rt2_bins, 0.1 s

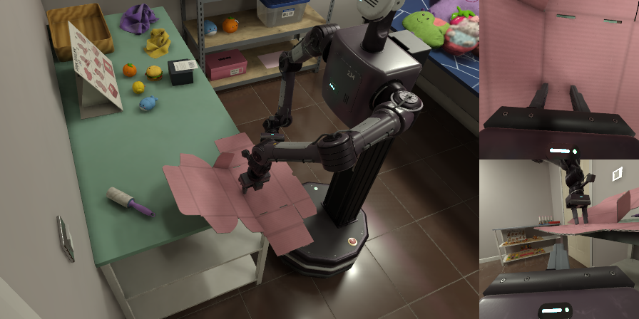R 275 -150 748, 40 90 17, 91 -41 0, 0. L 474 33 797, 1 -22 -98, -100 -2 0, 43. Base. Camera 925 847 2015, -29 -60 -75, -92 39 4

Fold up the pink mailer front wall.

0 130 148 129 128 128 128 254 128 128 128 128 128 128 154 128 128 128
